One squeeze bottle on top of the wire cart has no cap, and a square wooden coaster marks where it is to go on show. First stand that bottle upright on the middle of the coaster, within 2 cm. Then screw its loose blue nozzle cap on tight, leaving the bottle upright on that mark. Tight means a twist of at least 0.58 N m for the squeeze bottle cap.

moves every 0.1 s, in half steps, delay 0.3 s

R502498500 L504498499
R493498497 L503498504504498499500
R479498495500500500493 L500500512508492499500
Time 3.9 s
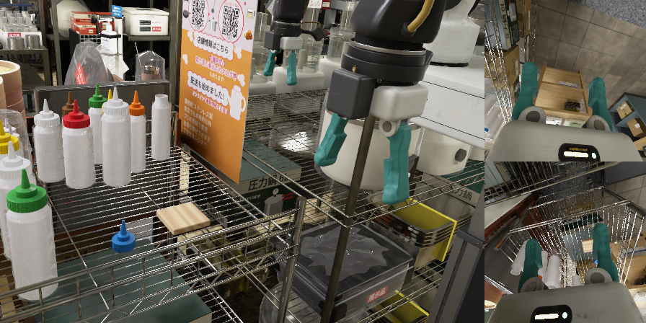C524 R528558498500600500556500417072e543447449 L533545343500600500557500418072e593443349

R450498493 L494502527518484499500
R418498490500500500495 L490502544530474498500
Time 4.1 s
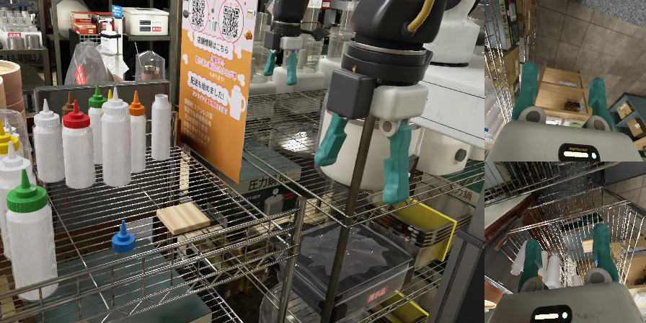C524 R528558499500600500556500417072e543447449 L533545343500600500557500418072e593443349

R395498487 L488502556538468496500
R385498485500500500494 L487502563542464496500
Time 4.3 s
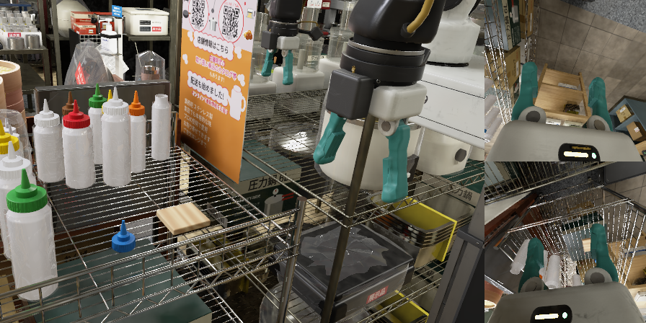C524 R525558498500600500556500417065e542447448 L533545345501600503559502419072e593443349

R381498485500500502500 L487502563544464496500
R381498485500500502494 L487502565544462498500
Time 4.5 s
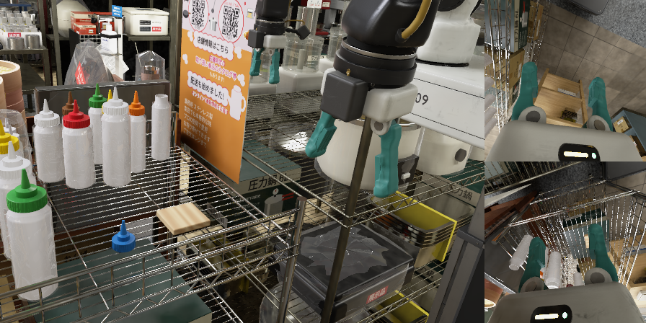C524 R516558497500600500556500417060e539449447 L531545350501599514566510426072e592444348

R385498486 L489500562544464498500
R387498486 L489500560542464498500
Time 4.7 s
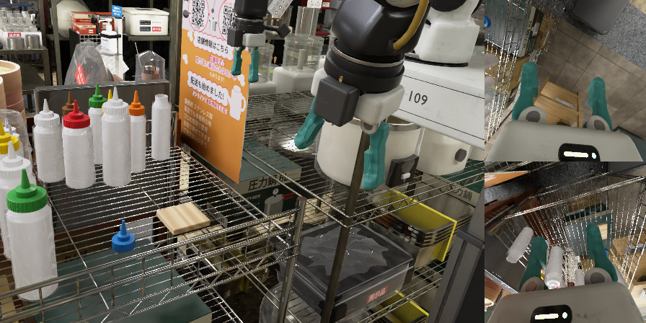C524 R504558496501600500556499417054e535452446 L530546356499596527575518437072e591445346

R407498489 L489500548536470497500
R434498491 L493500535526478498500
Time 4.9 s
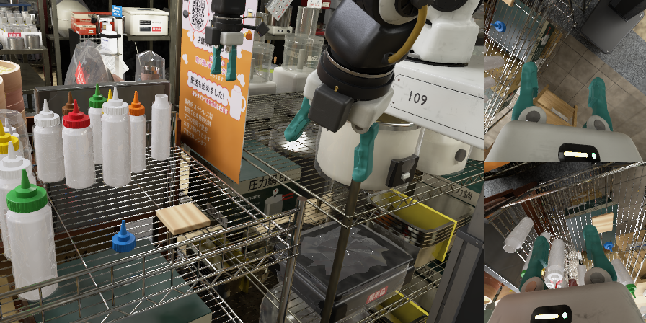C524 R492558494501600500556499417048e530456444 L528546362496591540582526450072e589446344

R465498495 L499498518516488500500
R488496498 L503496510508494501500
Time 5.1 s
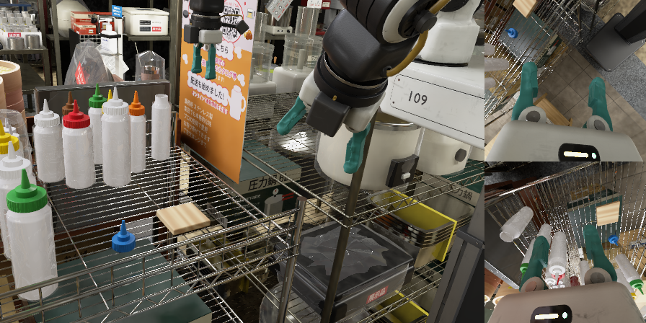C524 R479558493501600500556499417048e524463444 L526546369491584554589531466072e588448341

L504498501
hold
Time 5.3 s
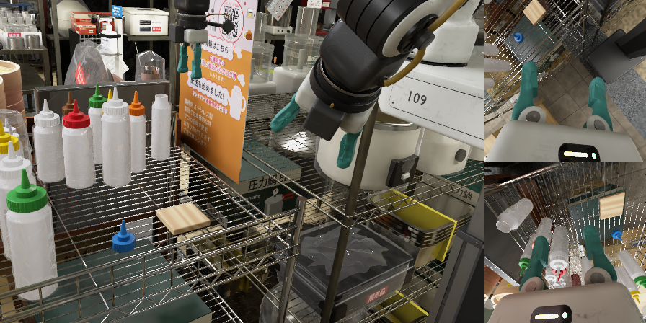C524 R475558492501600500556499417048e523465444 L525546371489581557590532471072e587449340

hold
hold
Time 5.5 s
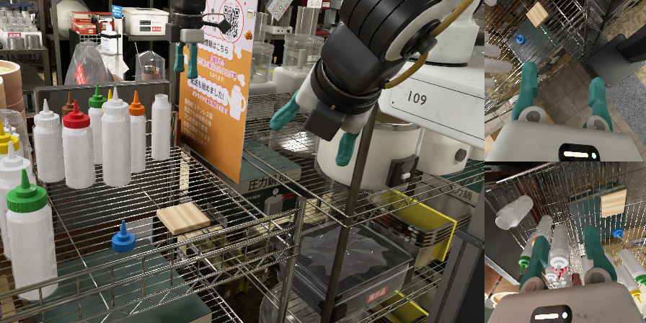C524 R474558492500600500556500417048e523466444 L526546371488580559591533473072e587449340

hold
R506496499 L506498499
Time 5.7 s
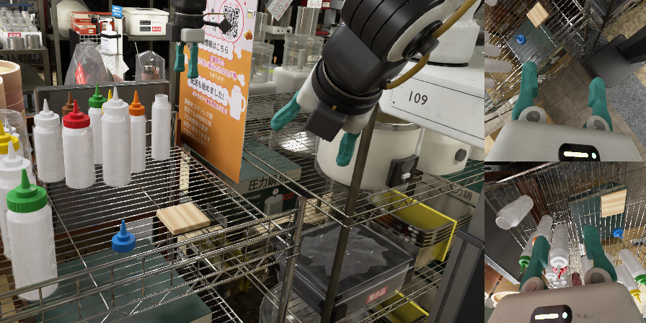C524 R475558492500600500556500417048e523466444 L526546371488580559591533474072e587449340

hold
L506496501
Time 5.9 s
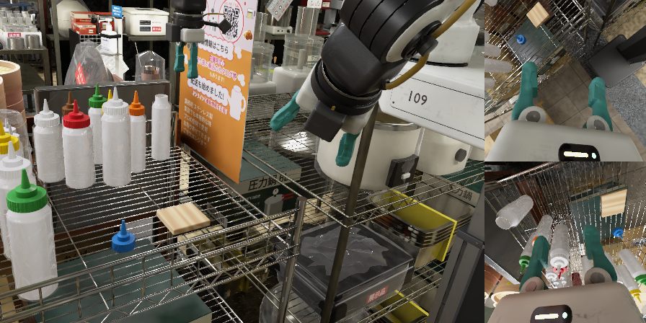C524 R474558492500600500556500417048e523466444 L525546371488580559591533474072e587449340

hold
hold
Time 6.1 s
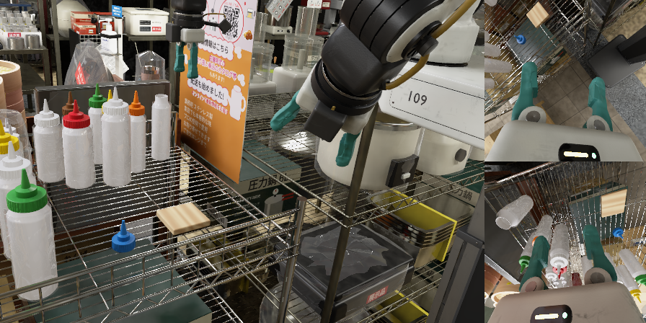C524 R475558492500600500556500417048e523465444 L526546371488580559591533473072e587449340

hold
R504498501
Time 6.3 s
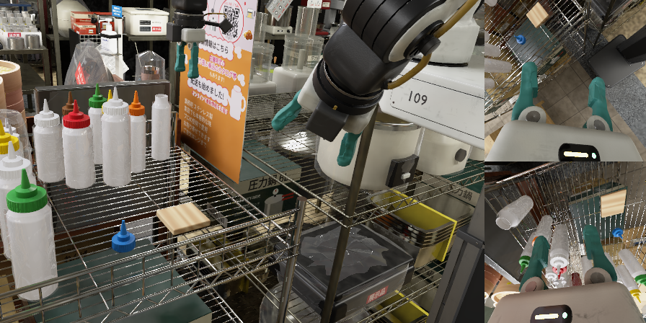C524 R475558492500600500556500417048e523465444 L526546371488580559591533473072e588449340

R505498507504500499500
R507500521512500498500
R510502543523498495500e494510499
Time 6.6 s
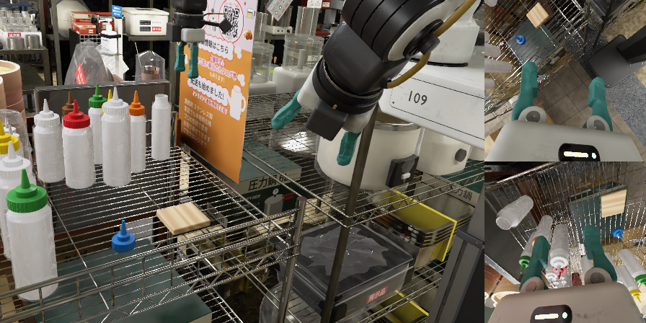C524 R475558492500600500556500417048e523466444 L526546372488580559591533473072e588449340

R512502567537496493500e492514499
R507496588549494493500e488520498
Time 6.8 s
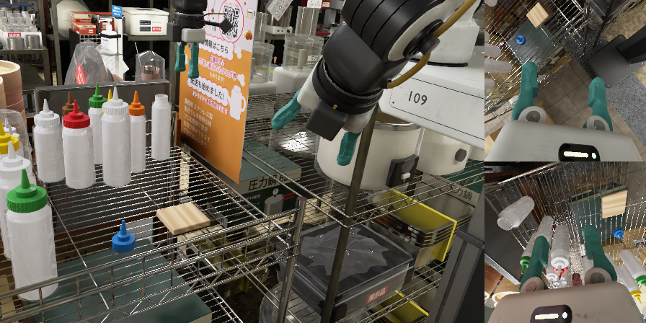C524 R475558494501600503556502417048e523466444 L526546372488580559591533473072e588449340

R499486605560490493500e485524494
R486474613568484496500e482530490
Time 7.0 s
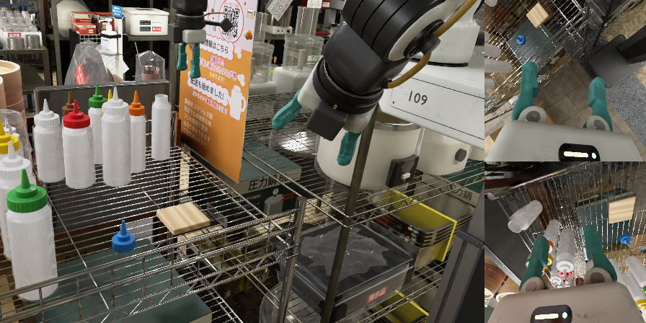C524 R476558498503599510557507418048e522466444 L526546371488580559591533473072e588449340

R468460614573474501500e482532490
R444448603574462505500e482534486
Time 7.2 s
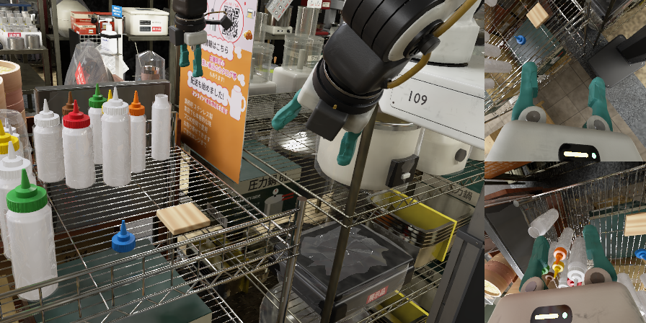C524 R476558507505596527559519422048e521468444 L526546372488580559591533473072e588449340

R419442585572450508500e479540483
R397446555564438507500e479544483
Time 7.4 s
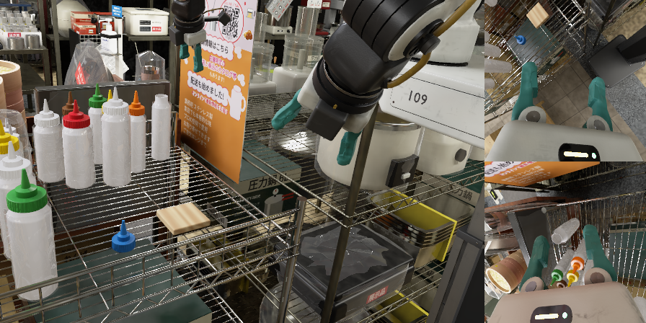C524 R474556518504588548564535431048e520471443 L526546372488580559591533473072e588448340

R382458519551428505500e479546483
R378478483538420500500e481546481
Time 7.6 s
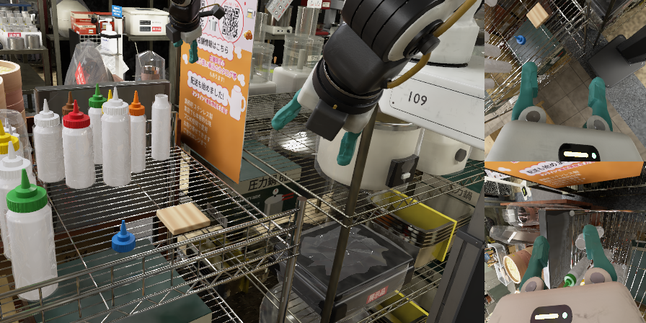C524 R468551528495574567571550450048e518474443 L526546372488580559591533473072e588449340

R386504450523418493500
R407532433509420480500e485548482
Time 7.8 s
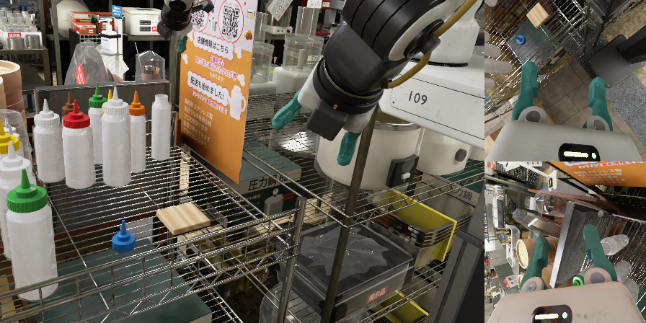C524 R455545533474557578579559483048e516479441 L526546372488580559591533473072e588449340

R436544439501424467500e489546496
R478554461494434456500e492544515
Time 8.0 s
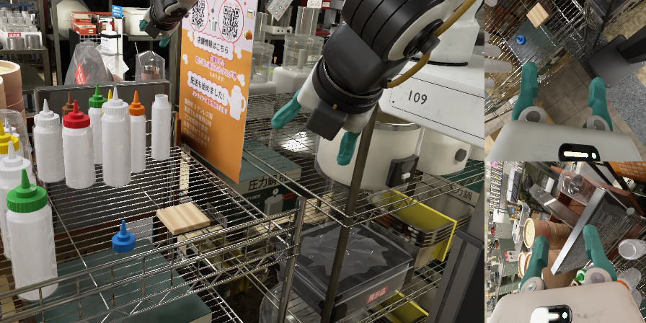C524 R446545531459551575581559504048e515481440 L526546372488580559591533473072e588448340

R516558486491446449500e498542525
R549558501490460443500e502532530
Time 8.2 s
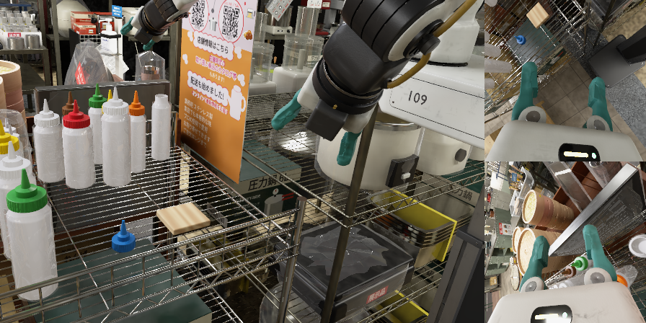C524 R437548524445553564581552527048e513485439 L526546371488580559591533473072e588448340

R570554508489472441500
R578546511492482445500
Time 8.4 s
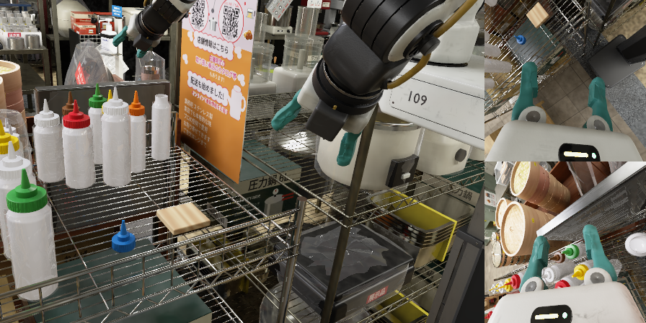C524 R435554521442563551581540543048e513489439 L526546371488580559591533473072e588449340

R572532512493490453500
R560522511496496462500e503516522
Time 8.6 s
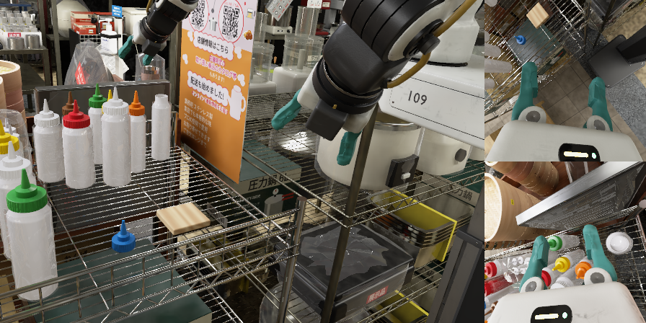C524 R440560522449575542581526552048e513492442 L526546372488580559591533473072e588448340

R546512509498500472500e504510516
R527504504
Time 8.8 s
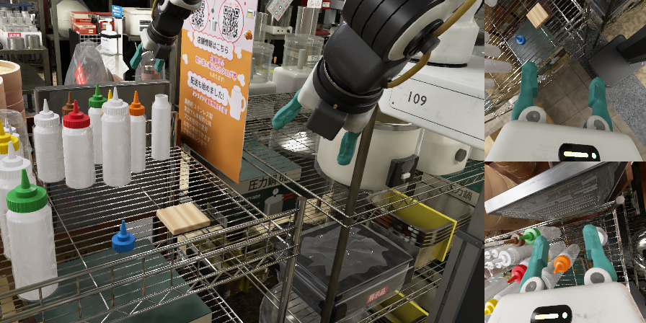C524 R447564523462584538582512556048e513494444 L526546372488580559591533473072e588449340

L504500499
hold
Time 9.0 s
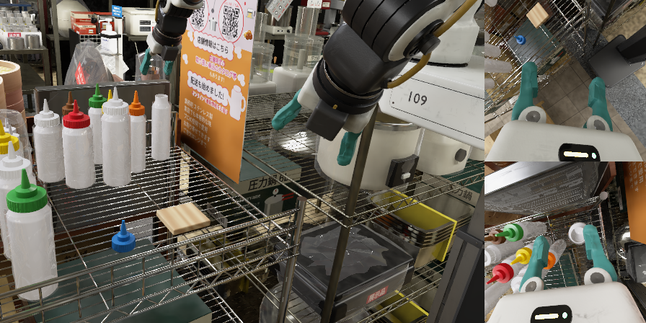C524 R453566524472589537582503557048e513496445 L526546371488580559591533473072e588449340

hold
hold
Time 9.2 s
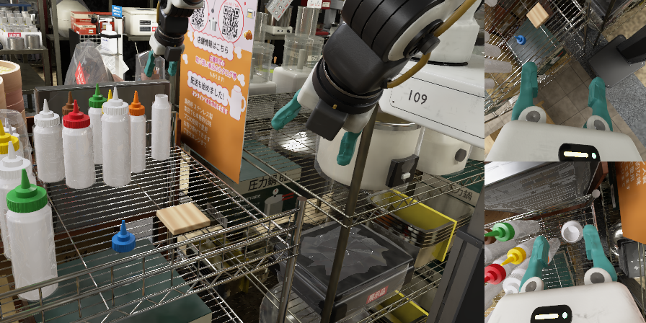C524 R455567525475590536583500556048e513496446 L526546372488580559591533473072e588448340

hold
R504510499
R506524499
R508544499
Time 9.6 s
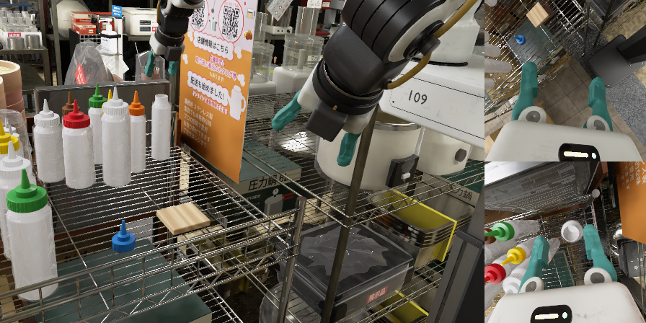C524 R455567525475590536583500556048e513496446 L526546371488580559591533473072e587448340

R510556501
R508556501500500500500
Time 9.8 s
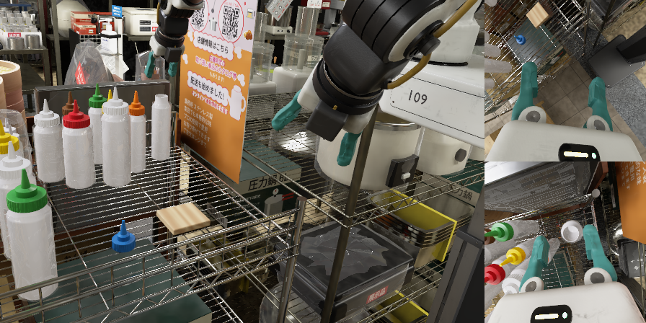C524 R455568525475590536583500556048e513497446 L526546371488580559591533473072e587448340

R506546499
R504532497
